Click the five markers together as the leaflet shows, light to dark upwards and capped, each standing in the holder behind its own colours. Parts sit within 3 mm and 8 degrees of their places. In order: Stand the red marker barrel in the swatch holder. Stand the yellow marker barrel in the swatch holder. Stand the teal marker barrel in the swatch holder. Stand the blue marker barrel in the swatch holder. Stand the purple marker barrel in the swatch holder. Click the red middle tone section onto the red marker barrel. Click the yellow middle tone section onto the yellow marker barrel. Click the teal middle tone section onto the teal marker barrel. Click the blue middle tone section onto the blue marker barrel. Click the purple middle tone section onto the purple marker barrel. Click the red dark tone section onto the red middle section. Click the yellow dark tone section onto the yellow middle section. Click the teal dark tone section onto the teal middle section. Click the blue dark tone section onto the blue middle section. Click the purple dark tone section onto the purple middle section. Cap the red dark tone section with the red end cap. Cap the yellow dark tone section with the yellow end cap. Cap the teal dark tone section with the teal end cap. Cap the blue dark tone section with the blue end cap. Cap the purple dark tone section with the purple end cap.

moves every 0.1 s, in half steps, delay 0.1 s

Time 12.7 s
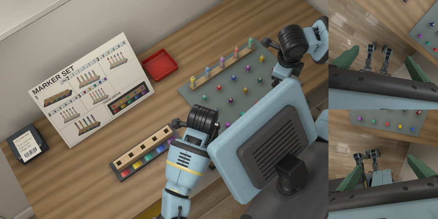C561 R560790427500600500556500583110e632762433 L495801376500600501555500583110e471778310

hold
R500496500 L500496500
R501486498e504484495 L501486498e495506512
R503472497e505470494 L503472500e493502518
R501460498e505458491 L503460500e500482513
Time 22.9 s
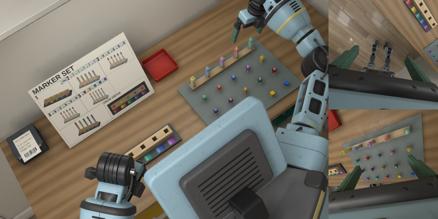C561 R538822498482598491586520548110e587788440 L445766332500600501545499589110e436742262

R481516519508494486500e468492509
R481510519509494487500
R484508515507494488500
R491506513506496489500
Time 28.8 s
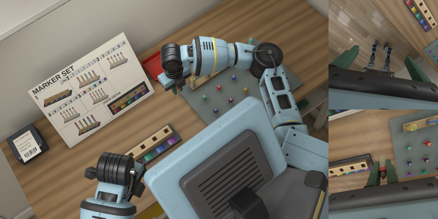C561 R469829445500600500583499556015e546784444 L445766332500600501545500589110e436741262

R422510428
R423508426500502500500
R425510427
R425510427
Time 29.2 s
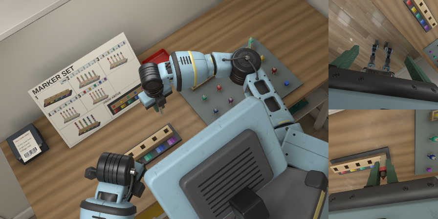C561 R452831429501600501583499556015e528784439 L445766332500600501545500589110e436741262

R425510427e423500456
R425510427e425498450
R423510426e424498442
R423510426e424500434
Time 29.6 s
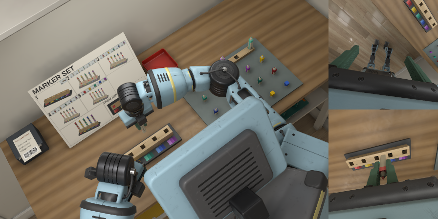C561 R433833411501600501583499555015e506784425 L445766332500600501545500589110e436741262

R423514429e429504428
R427516431499500502500e432504423
R436518438
R451522452500500500500
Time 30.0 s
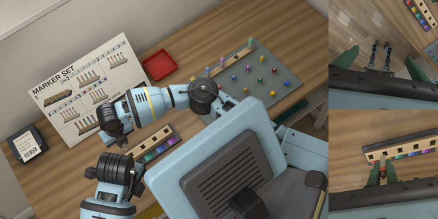C561 R418836397500600500583499556015e494785413 L445766332500600501545500589110e436741262

R470526473
R489524492
R498516499
hold
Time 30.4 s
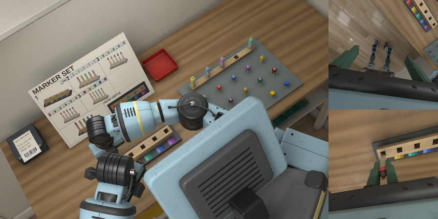C561 R411841391501600501583499556015e487787403 L445766332500600501545500589110e436741262

hold
hold
hold
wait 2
R500512500
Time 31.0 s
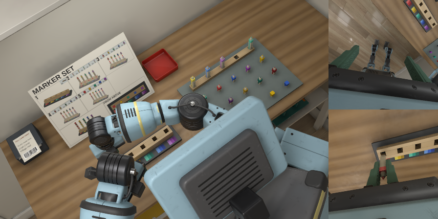C561 R411842390500600500583499556015e487788403 L445766332500600501545499589110e436741261

R500522500
R500524500
R498516499
hold
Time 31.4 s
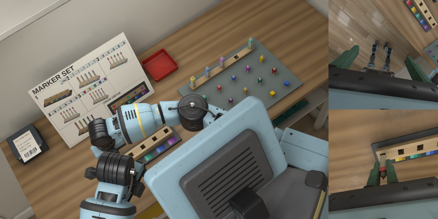C561 R411846390500600500583499556015e487790403 L445766332500600501545499589110e436741261

R500502500
hold
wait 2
R501504498
R501506498
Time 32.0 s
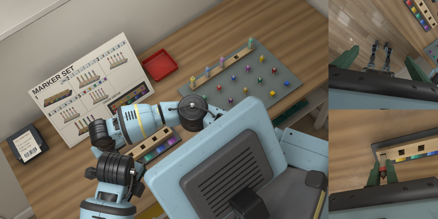C561 R411846390500600500583500556015e487790403 L445766332500600501545499589110e436741261

R500508500
R500508500
R500512500
R500512500
